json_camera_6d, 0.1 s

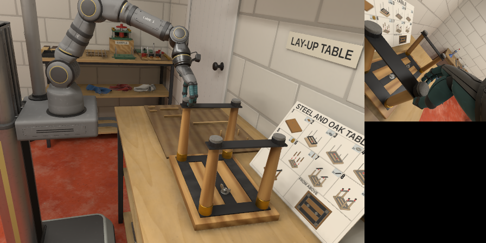R 19 -72 940, -10 91 41, 35 41 -84, 41, tips 12 13 104, 20 66 105, 5 67 105. Base. Camera 571, 9 -91 -40
{"arm": {"position": [0.019, -0.072, 0.940], "rotation": [0.930, -0.062, 0.362, 0.354, 0.413, -0.839], "gripper": 0.041, "thumb": [0.012, 0.013, 0.104], "index": [0.020, 0.066, 0.105], "middle": [0.005, 0.067, 0.105]}, "base": [0.000, 0.000, 0.000]}

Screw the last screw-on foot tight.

{"arm": {"position": [0.019, -0.073, 0.941], "rotation": [0.547, -0.294, 0.784, 0.832, 0.293, -0.471], "gripper": 0.041, "thumb": [0.013, 0.013, 0.104], "index": [0.020, 0.066, 0.105], "middle": [0.005, 0.066, 0.105]}, "base": [0.000, 0.000, 0.000]}
